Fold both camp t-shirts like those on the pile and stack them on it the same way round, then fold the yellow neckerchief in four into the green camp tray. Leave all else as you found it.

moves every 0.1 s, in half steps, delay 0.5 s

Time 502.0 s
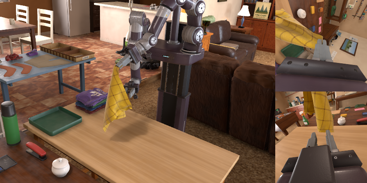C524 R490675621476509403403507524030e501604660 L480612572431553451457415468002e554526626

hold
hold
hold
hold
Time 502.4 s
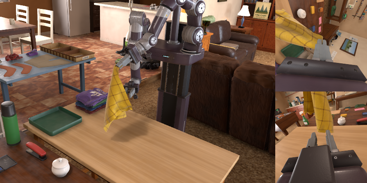C524 R490675621476509403403507524030e501604660 L480612572431553451457415468002e554526626

hold
hold
hold
hold
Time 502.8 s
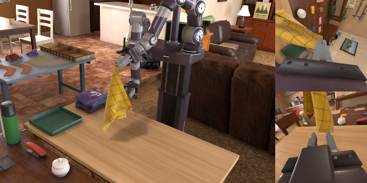C524 R490675621476509403403507524030e501604660 L480612572431553451457415468002e554526626

hold
hold
L502498503497500500500
L502498503497502500500
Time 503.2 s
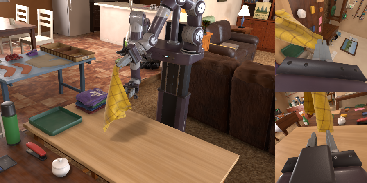C524 R490675621476509403403507524030e501604660 L480612572431553451457415468002e554526626

L501498502496504498500
L501496502494504499500
L500496503493504498500
L500498503492504496500
L500498503490506497500
